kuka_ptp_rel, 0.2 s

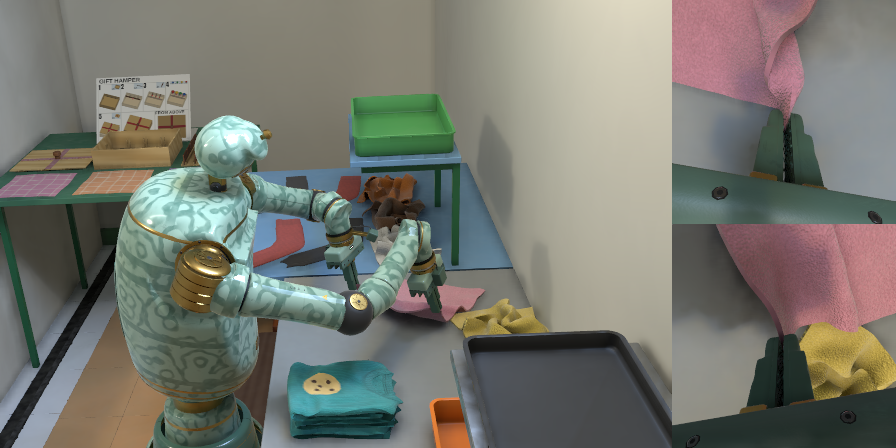R joints 78 -4 -64 68 82 -110 -54, 590 72 65, 26 12 -96, 46 86 23, 2. L joints 66 44 -59 139 117 -140 103, 392 173 83, 19 -1 -98, -50 -86 -9, 4. Torso joints 245. Base. Camera 387 -1616 1027, -2 92 -40, 100 0 -5

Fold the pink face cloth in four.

R: PTP_REL {A1 -0.55, A2 4.96, A3 0.72, A4 9.70, A5 3.65, A6 -4.70, A7 11.73}
R: GRIP(0.0)
L: PTP_REL {A1 1.46, A2 0.59, A3 0.14, A4 -0.05, A5 3.02, A6 -0.40, A7 -3.16}
L: GRIP(1.6)
